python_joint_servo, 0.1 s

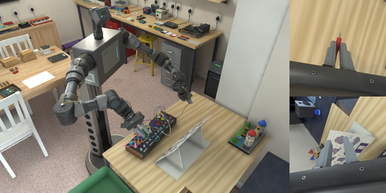R joints 79 68 -77 121 -62 -36 22, 573 -400 1185, 70 0 -71, -67 -34 -66, 25. L joints 54 24 -69 64 -51 -60 -4, 666 290 915, 46 33 -83, 88 -32 36, 10. Torso joints 925. Base. Camera 938 -1172 2115, -34 71 -62, 91 42 -2
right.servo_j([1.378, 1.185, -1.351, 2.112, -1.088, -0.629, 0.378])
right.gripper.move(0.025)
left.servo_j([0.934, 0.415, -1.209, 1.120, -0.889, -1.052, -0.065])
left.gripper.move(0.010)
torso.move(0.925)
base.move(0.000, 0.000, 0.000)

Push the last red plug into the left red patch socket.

left.servo_j([0.867, 0.463, -0.988, 1.250, -1.009, -1.073, 0.163])
left.gripper.move(0.000)
